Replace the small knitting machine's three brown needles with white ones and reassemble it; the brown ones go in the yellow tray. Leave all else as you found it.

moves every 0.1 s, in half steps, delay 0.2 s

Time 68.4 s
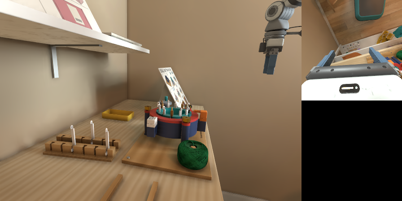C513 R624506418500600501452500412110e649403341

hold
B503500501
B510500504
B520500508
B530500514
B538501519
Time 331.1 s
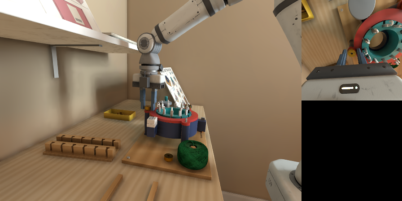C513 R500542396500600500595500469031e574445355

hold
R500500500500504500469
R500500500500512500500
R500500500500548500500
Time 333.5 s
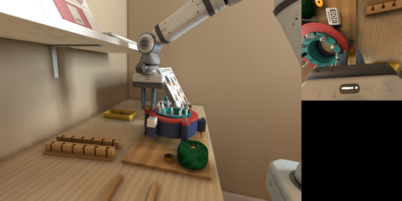C513 R500542396500600500403500525023e574445356

R500500500500546500500
R500500500500548500500
R500500500500548500500
R500500500500546500500
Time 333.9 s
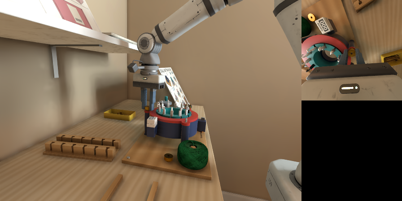C513 R500542396499600500417500555023e574445356

R500500500500544500500
R500500500500534500500
R500500500500524500500
R500500500500496500500
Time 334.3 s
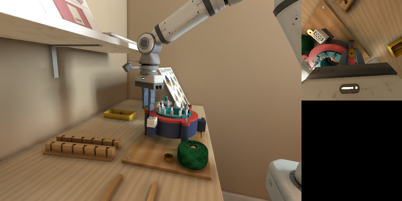C513 R500542396499600500438500579023e574445355

hold
hold
hold
hold
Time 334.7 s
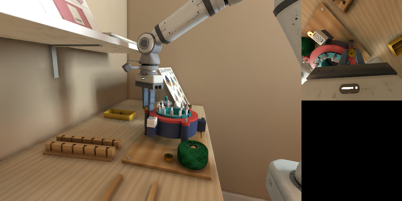C513 R500542396499600500439500579023e574445355

R500500500500498500510
R500500500500498500508
hold
R500500500500500500500
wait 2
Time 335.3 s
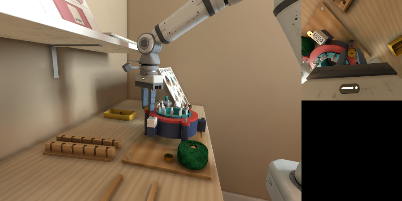C513 R500542396499600500438500579031e574445356

R500484500
R500466500500496500500
R500450500500482500500
R501446498500466500500
R505454489500456500500
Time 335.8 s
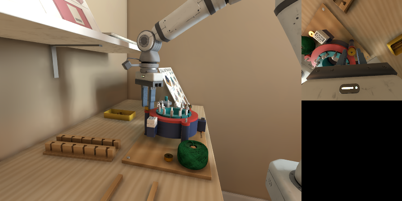C513 R500539396499600500438500578031e575445355

R510466474500450500504
R519484449500440500500
R525494426500430500500
R535500402500414500500
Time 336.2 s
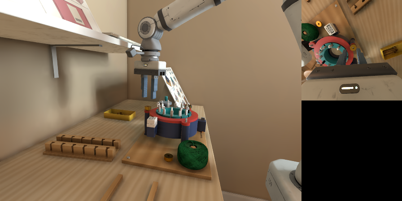C513 R501530393499600500418500557031e579443352

R539500388500400500500
R543500381498392499500
R541502385498394499500
R535508402498406499500
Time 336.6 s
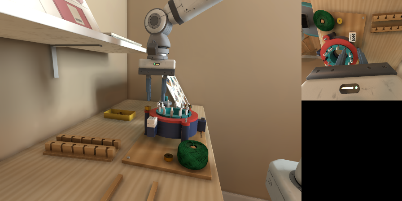C513 R508529375499600500400499501035e589438343

R528516423500416500500
R516542455500420500500
R507568479498422499500
R500580496498428499500
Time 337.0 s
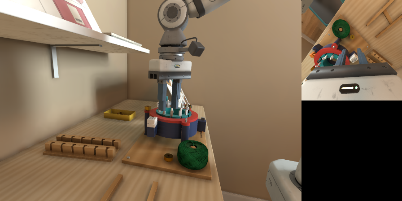C513 R516531354499600500422500437035e598435337

R500576500500438500500
R502572501500456500500
R500570500500474500500
R500558500500488500500
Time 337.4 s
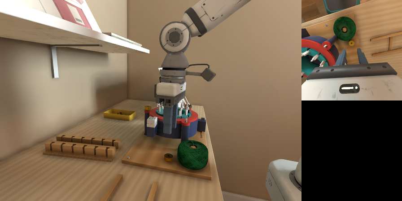C513 R516546352500600500463500407035e592436337

R501542498
R500522500
R500508500
hold
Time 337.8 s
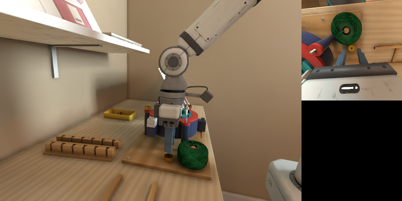C513 R516558352500600500475500403035e585439339

hold
hold
hold
hold
R500506500
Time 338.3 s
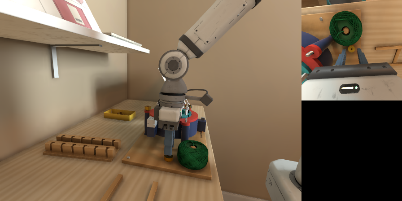C513 R516559352500600500475500403035e584439339

R499516502
R499526502
R500530500
R501526498
R500520500
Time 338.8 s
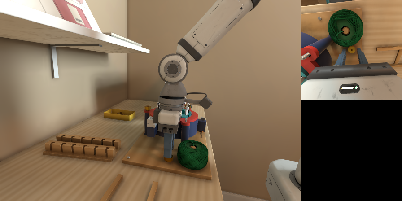C513 R516562352500600500475500403035e582440339

R500510500
hold
hold
R500500500500502500465
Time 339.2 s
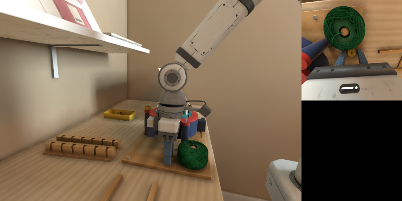C513 R516566352500600500475500403035e579441340

hold
R500500500500500500500
hold
hold
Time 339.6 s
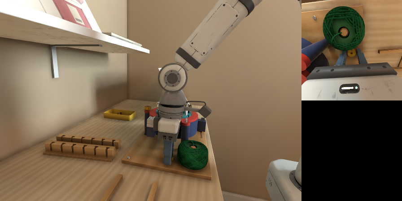C513 R516567352500600500474500403028e579441340

hold
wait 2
R500486500
R500468500
R500444500
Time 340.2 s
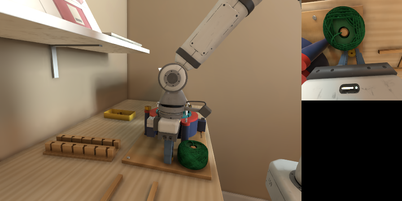C513 R516566352500600500475500403023e579441340

R500428500500498500500
R500432500500490500500
R500448500500478500500
R499460502500458500500
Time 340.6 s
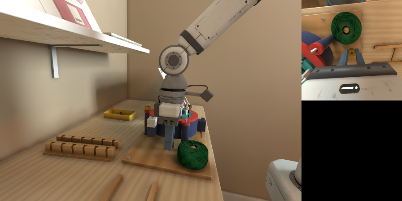C513 R516555352500600500476500403023e586438339

R499462502500440500500
R500456500500422500500
R500448500500406500500
R500442500500398500500
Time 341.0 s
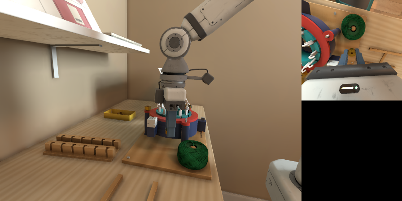C513 R516546352499600500509500400023e592437337

R502442501500394500500
R505450504500392500500
R510458511500392500500
R521470521500392500500
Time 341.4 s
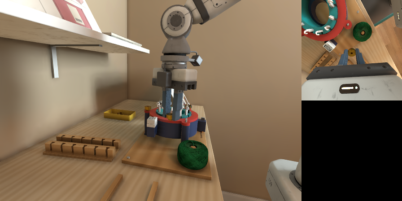C513 R517534352499600500574500432023e597435336

R529482528500392500500
R536492536500392500500
R540500538501394498500
R539502535500404500500
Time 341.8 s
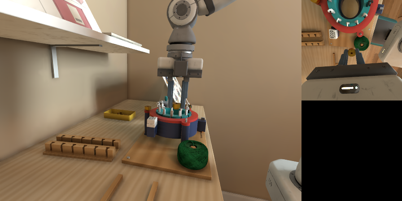C513 R521529357499600500600501503023e603434336

R533502530500418500500
R524502524500436500500
R518502519500452500500
R510510511500472500500
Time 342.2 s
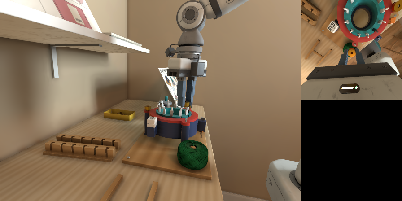C513 R528529364500600500578500562023e608434336

R505516504502486501500
R502512501
hold
hold
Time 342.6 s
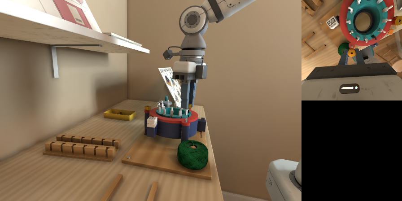C513 R530532366500600500565500576023e609434336

hold
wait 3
R500514500
R500528500498500499500
R500536500
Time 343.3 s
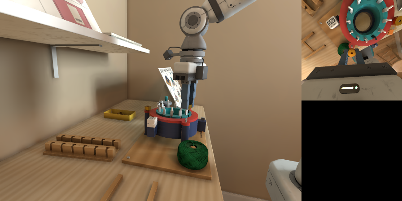C513 R530532366499600500565500576023e609434336

R500532500
R500520500
hold
hold
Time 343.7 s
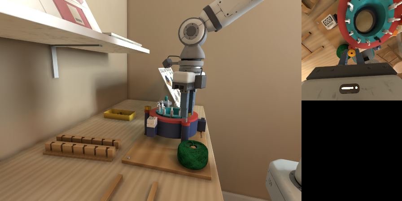C513 R530539366500600499565500576023e605434337

hold
R500500500
R500504500
R500508500
R500510500
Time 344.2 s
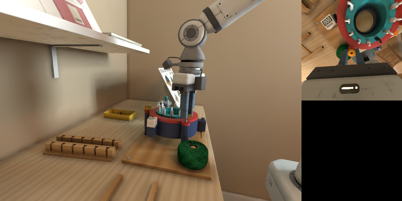C513 R530539366500600500565500576023e605434337

R502508501
R502508501
R500506500
hold
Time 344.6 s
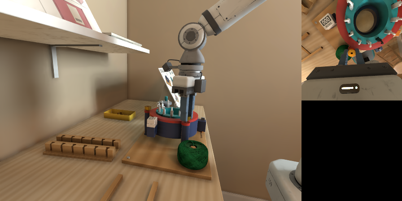C513 R530541366500600500565500576023e604434337

R500500500
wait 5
R500500500500548500500
R500500500502596501500
R500500500501620498500
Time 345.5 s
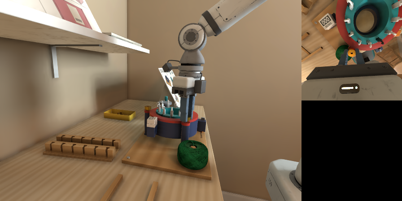C513 R530541366500600500566500576023e604434338

R500500500501620498500
R500500500501622498500
R500500500500622500500
R500500500501622498500
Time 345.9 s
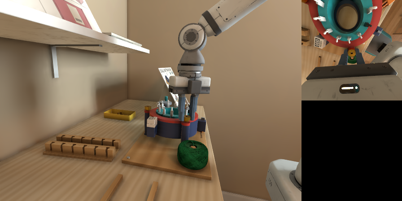C513 R530541366500600500599500510023e604434337

R500500500501620498500
R500500500501620498500
R500500500501622498500
R500500500501622498500
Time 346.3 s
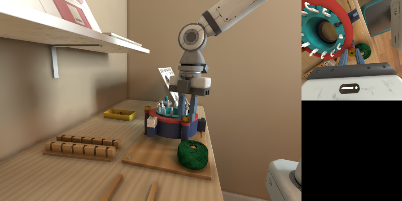C513 R530541366500600500572500431023e604434337

R500500500501622498500
R500500500500622500500
R500500500500622500500
R500500500500620500500
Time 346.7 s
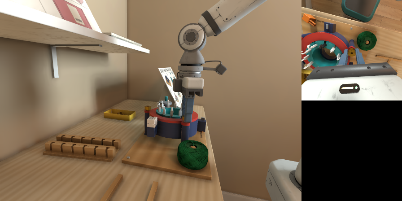C513 R530541366500600500494500400023e604434338

R500500500500620500500
R500500500500622500500
R500500500500622500500
R500500500501622498500
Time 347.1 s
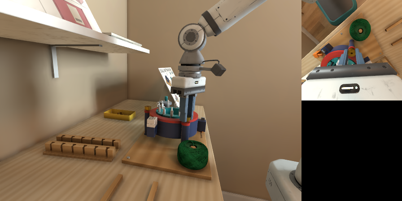C513 R530541366500600500420500439023e604434338

R500500500501622498500
R500500500501622498500
R500500500501620498500
R500500500501620498500
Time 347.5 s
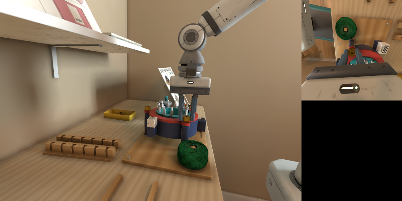C513 R530541366500600500402500522023e604434338

R500500500501622498500
R500500500500622500500
R500500500500614500510
R500500500500572500508
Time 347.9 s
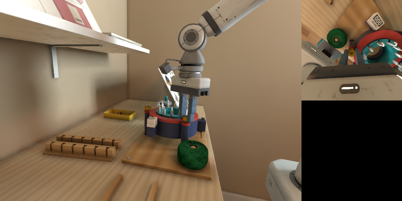C513 R530541366500600500453500588023e604434338

R500500500500516500500
R500500500500450500500
R500500500500402500500
R500500500500380500500
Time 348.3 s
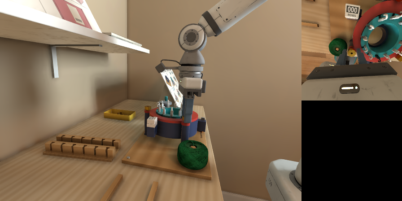C513 R530542366499600500502500600031e604434338

R500500500500376500500
R500500500500374500500
R500500500500374500500
R500500500500374500500
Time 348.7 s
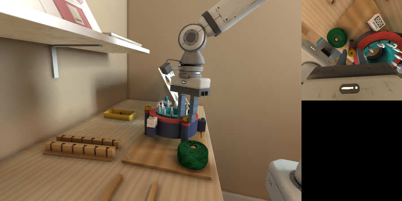C513 R530542366500600500432500574031e604434338

R500500500500374500500
R500500500500374500500
R500498500500374500500
R500498500500374500500
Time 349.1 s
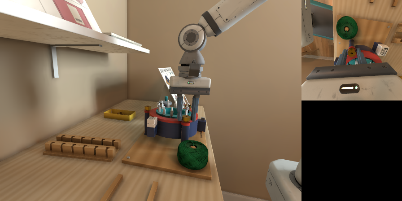C513 R530542366500600500400500493031e604434338

R500500500500376500500
R500500500500376500500
R500500500500374500500
R500500500500374500500
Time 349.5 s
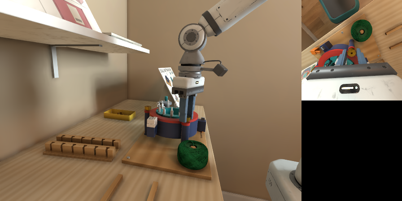C513 R530542366499600500443500418031e604434337

R500500500500374500500
R500500500500374500500
R500500500500374500500
R500500500500374500500
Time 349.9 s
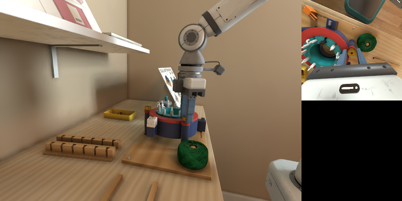C513 R530542366499600500529500404031e604434338

R502498501500374500500
R503498499500376500500
R500500500500376500500
R500500500500374500500
